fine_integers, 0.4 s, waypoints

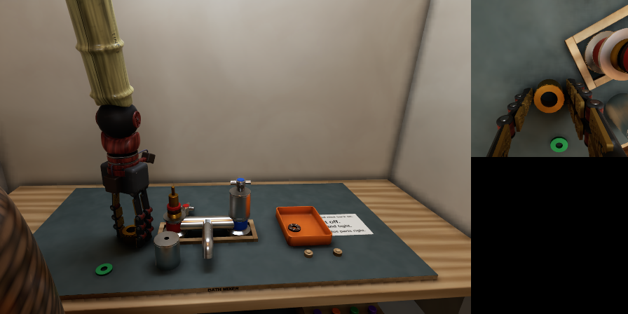R 545 30 35, 1 0 -100, -22 -98 0, 54. Base. Camera -3 -287 448, 93 12 -34, 14 -99 3
54479,3018,3500,-31204,3461,-106,5434,0,0,0

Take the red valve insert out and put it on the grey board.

55474,933,17548,-31087,4228,-89,3935,-7,-1,-2
